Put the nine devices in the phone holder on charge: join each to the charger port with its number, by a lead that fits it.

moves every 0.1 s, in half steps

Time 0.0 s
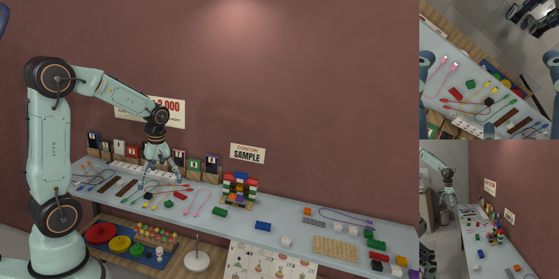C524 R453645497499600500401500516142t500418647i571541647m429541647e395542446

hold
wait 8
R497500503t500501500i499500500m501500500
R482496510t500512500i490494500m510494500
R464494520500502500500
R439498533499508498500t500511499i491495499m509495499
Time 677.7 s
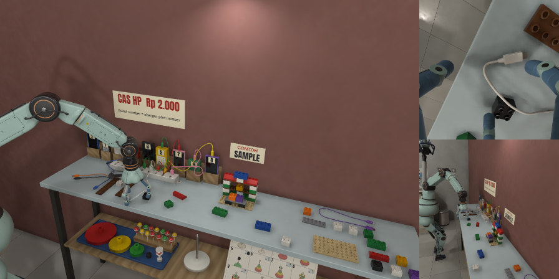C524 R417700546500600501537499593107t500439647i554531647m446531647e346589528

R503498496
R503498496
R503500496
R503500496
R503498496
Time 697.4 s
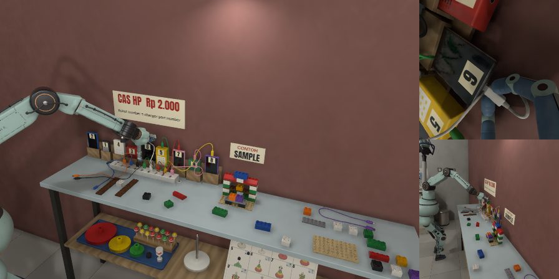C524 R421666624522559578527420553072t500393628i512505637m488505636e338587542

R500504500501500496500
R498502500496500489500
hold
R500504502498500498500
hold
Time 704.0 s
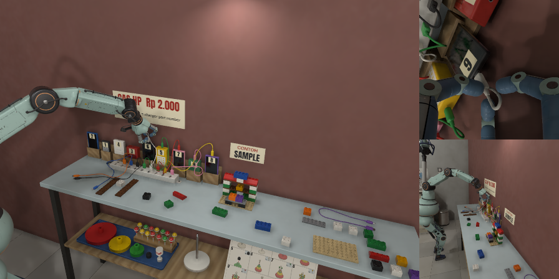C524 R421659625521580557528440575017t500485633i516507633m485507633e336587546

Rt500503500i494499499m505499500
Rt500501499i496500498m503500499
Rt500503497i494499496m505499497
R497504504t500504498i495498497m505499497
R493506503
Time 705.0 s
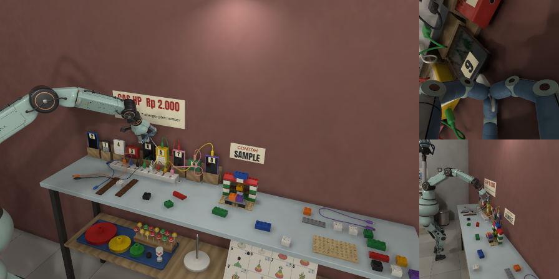C524 R421659625521580556528440575005t500491630i509505631m491507631e335586546

hold
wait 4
R500512502
R500516502
R500520502
R502520502t500500501i497499499m503497499
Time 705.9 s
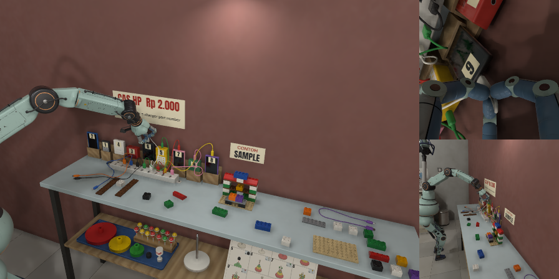C524 R420661625522580556528440575004t500492630i509505631m491507630e335587546

R501520504
R503514507
Rt500500501
R501514506i496498498m504496498
R501514504
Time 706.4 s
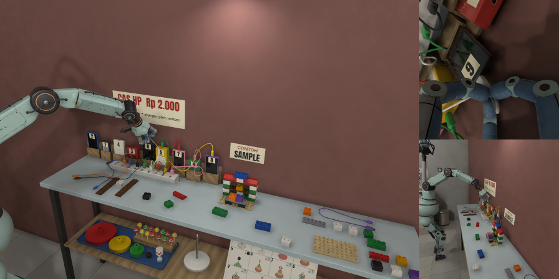C524 R421661625522580556528440575004t500492630i509505631m491507630e336588547

R500514500t500501500i495497497m505496497
R498514498t500502499i494496496m506495496
R499514496
Rt500503499i493495496m507494496
R501512504i492495495m508494495
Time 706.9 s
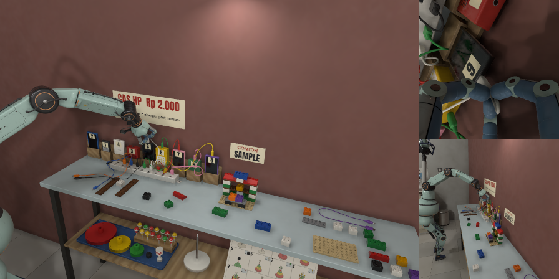C524 R420661624522580557528439575004t500492629i509506630m491507630e335587546

hold
Rt500504498i490494494m509493494
hold
Rt500505497i489493492m510492493
hold
R500504502t500502499i493496495m506495496
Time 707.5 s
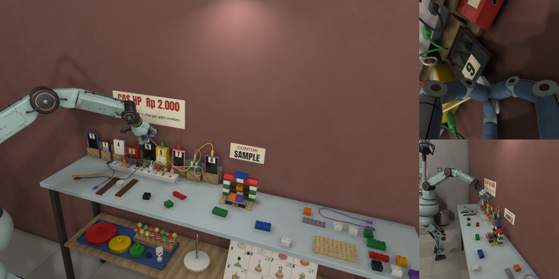C524 R421661625522580556528440575003t500492630i509506631m491507630e336587546

R500496500t500494501i501500499m498499499
R502494502t500489503i507504502m493503502
R500492500t500489503i508506502m492504502
R497486495i508506503m493505503
R496478489i504503501
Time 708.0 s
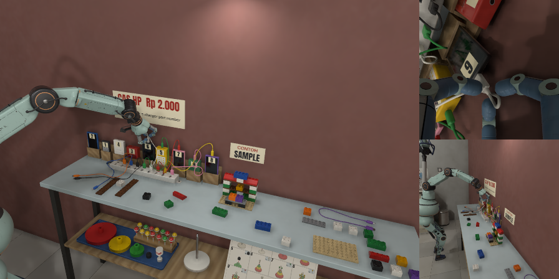C524 R420659625521580556528440575021t500481633i516509632m485509632e335586546

R492480476t500499500i501500500m499501501
R488482465t500501500
R490488474
Rt500501500
hold
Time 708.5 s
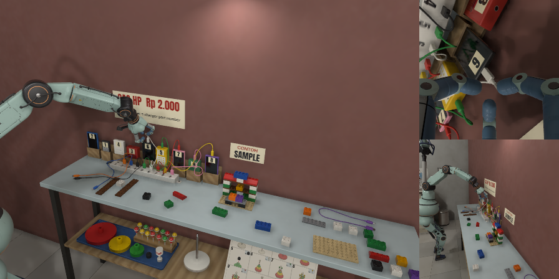C524 R418655619521580556528440575022t500481633i517510633m483510633e332580543

hold
hold
R490486490t500497500i501501500m498501500
R479470480498498500500
R462460473489486494500
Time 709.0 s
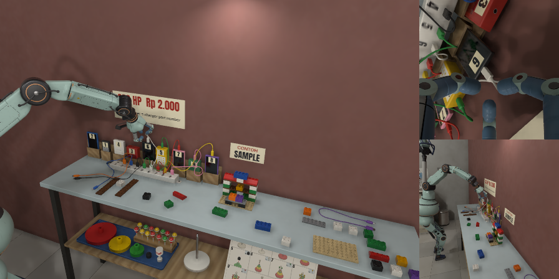C524 R416652617521580556528440575025t500479633i518510633m482510633e330576541

R450462471479474490500
R448466473471464489500
R451472478468460486500
R456478482468460486500
R458482485468460486500
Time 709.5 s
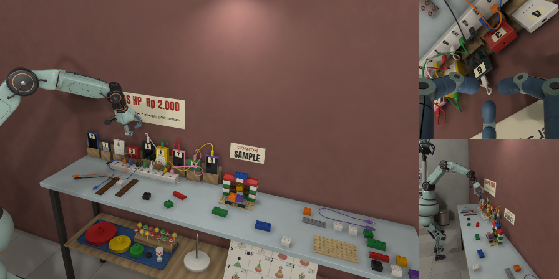C524 R403644610515590542495459591026t500478633i518511633m482511633e321567540

R460484485468460486500
R460484487468460486500
R460484487466460486500
R461486489466460486500
R461488489468460486500
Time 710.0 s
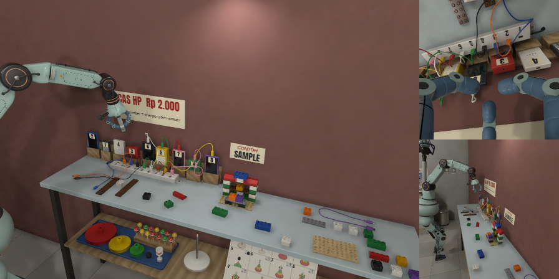C524 R392640605516597519456490589027t500478633i518511633m482511633e314563542

R459488489468460486500
R459486491468460486500
R457488491468462486500
R455488490468462486500
R451490490467460488500
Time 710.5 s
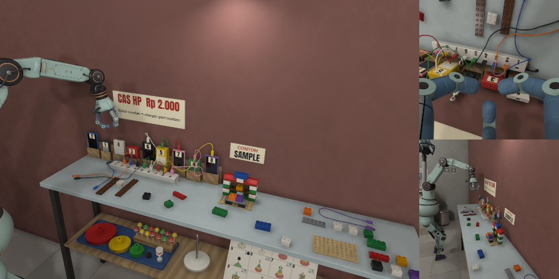C524 R381636602526597498427521565027t500478633i518511633m482511633e304559543

R447490489469462489500
R445492489472464487500
R451496490477472490500
R463500492485482493500
R479502494492490497500
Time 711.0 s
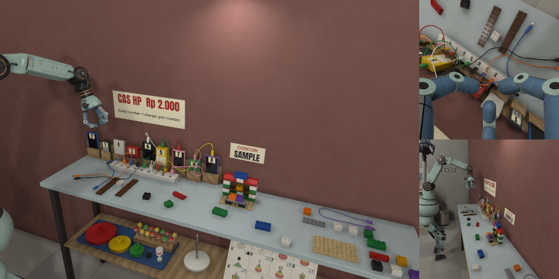C524 R369634599538592486415540535027t500478633i518511633m482511633e294554540

hold
hold
hold
hold
B500499500
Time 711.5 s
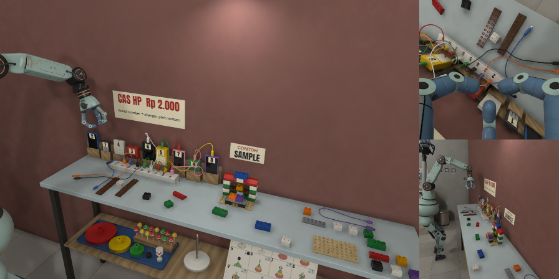C524 R368635599538591486415541533027t500478633i518511633m482511633e293553540

B499497500
B499496500
B499495500
B499494500
B499492500
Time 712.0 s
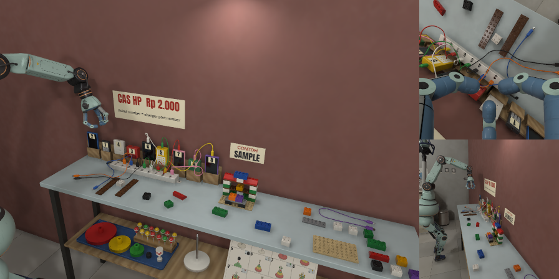C524 R370635598538591486415541533027t500478633i518511633m482511633e296553539

B498491500
B498490500
B498489500
B497487500
B497486500
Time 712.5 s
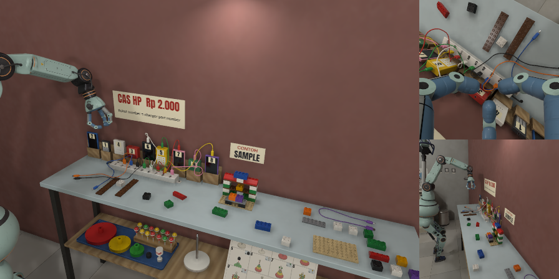C524 R376635595538591486415541533027t500478633i518511633m482511633e301553537

B497485500
B497484500
B497483500
B496482500
B496480500
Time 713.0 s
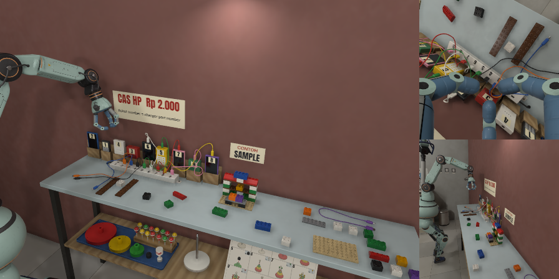C524 R385635592538591486415541533027t500478633i518511633m482511633e310553534

B496479500
B496478500
B495477500
B495476500
B495475500
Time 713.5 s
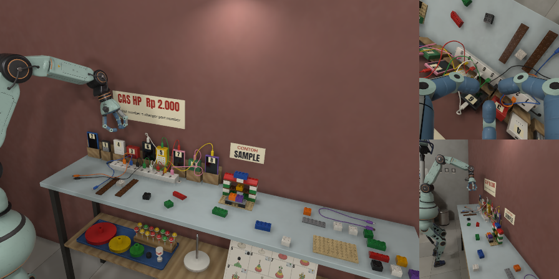C524 R397635587538591486415541533027t500478633i518511633m482511633e321553529

B495474500
B495473500
B494472500
B494471500
B494470500
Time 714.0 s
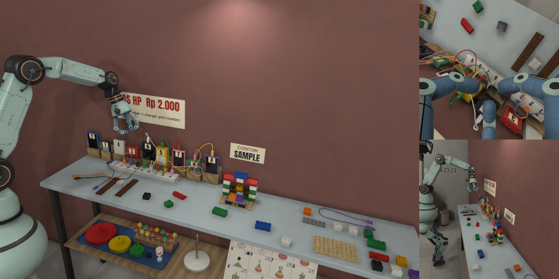C524 R411635582538591486415541533027t500478633i518511633m482511633e335553524

B494469500
B494469500
B494468500
B493467500
B493465500
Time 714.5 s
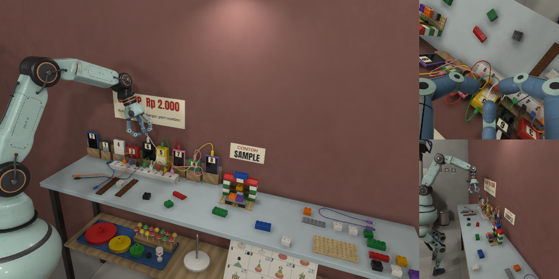C524 R428635575538591486415541533027t500478633i518511633m482511633e352553518

B493464500
B493464500
B493464499
B492464499
B492463500
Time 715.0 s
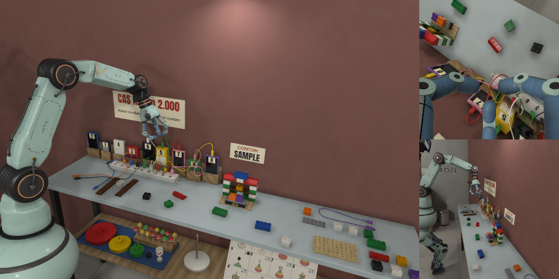C524 R446635568538591486415541533027t500478633i518511633m482511633e370553510

R500500500 B492462501
B493461500
B493460500
B492460500
B492461500
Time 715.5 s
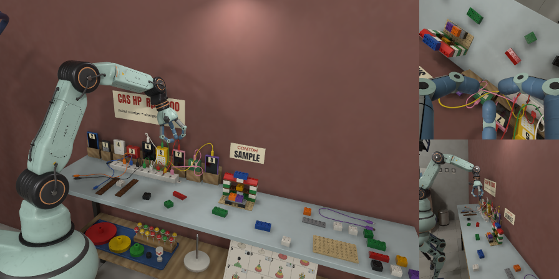C524 R467635560538591486415541533027t500478633i518511633m482511633e391553503

B492461500
B492460500
B492459500
B492460500
B492460500
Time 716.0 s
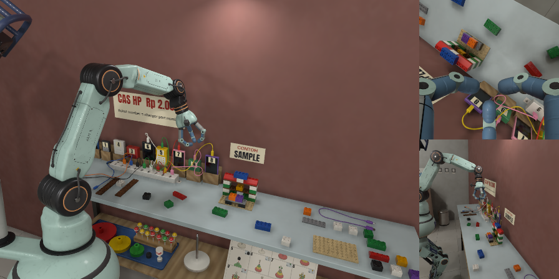C524 R488635552538591486415541533027t500478633i518511633m482511633e411553495

B491458500
B492458499
B492459499
B492458500
B492459500
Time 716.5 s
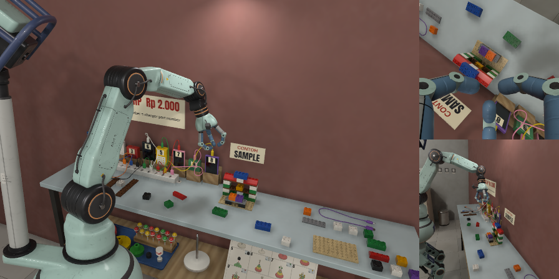C524 R509635544538591486415541533027t500478633i518511633m482511633e433553486

B491458500
B491459500
B492459500
B492458500
B492459500
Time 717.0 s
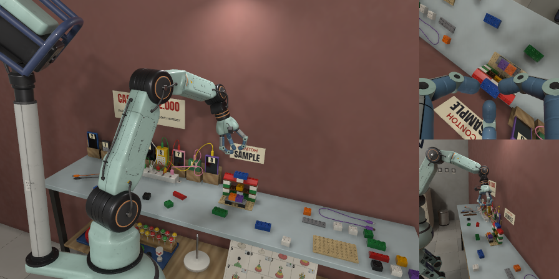C524 R531635536538591486415541533027t500478633i518511633m482511633e454553478

B492459500
B492460500
B492460500
B492460500
B492461500
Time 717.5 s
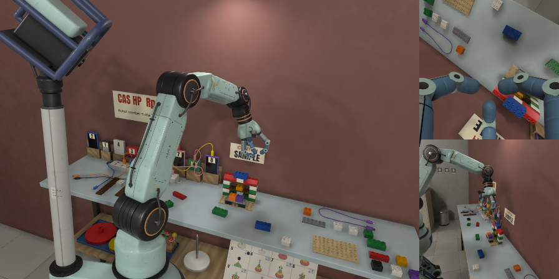C524 R552635527538591486415541533027t500478633i518511633m482511633e476553470

B492461500
B492461500
B493462500
B493462500
B492462500
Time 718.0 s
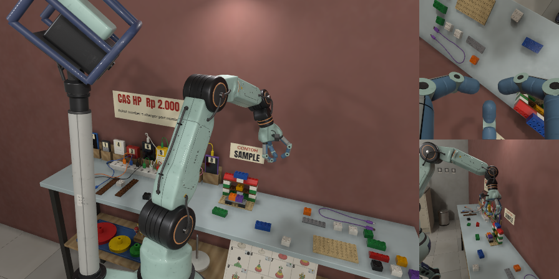C524 R572635520538591486415541533027t500478633i518511633m482511633e495553462

B492463500
B493464500
B493465500
B493466500
B494467500
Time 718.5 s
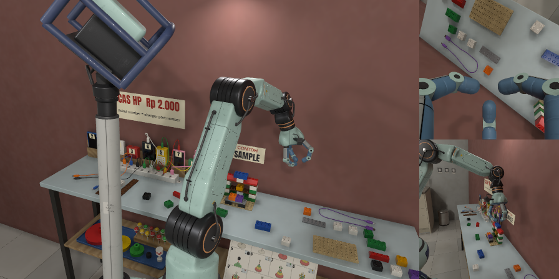C524 R590635513538591486415541533027t500478633i518511633m482511633e514553455

B494467500
B493467500
B493468500
B494470500
B494470500
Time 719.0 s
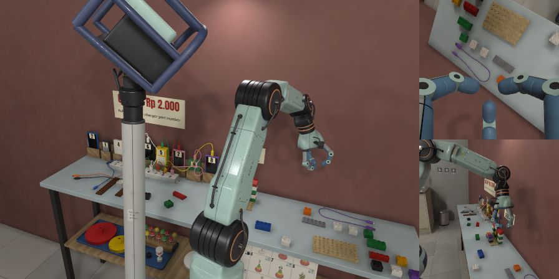C524 R606635506538591486415541533027t500478633i518511633m482511633e531553448

B495472500
B495473500
B495474500
B495474500
B495475499
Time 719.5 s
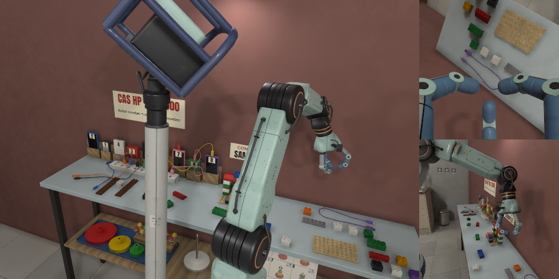C524 R620635501538591486415541533027t500478633i518511633m482511633e545553443

B495476499
B495478500
B496479501
B496480500
B496481500
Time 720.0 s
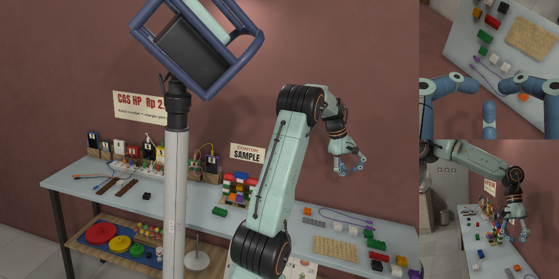C524 R632635496538591486415541533027t500478633i518511633m482511633e556553439

B496482500
B497483500
B497484500
B497485500
B497487500
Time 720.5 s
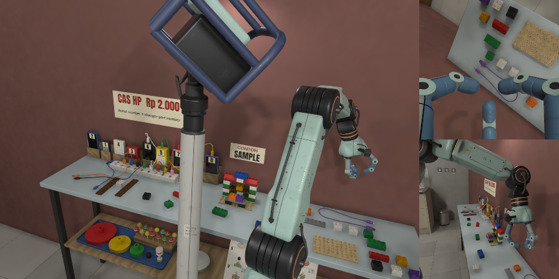C524 R640635493538591486415541533027t500478633i518511633m482511633e565553435

B498488500
B498489500
B498490500
B498492500
B498493500
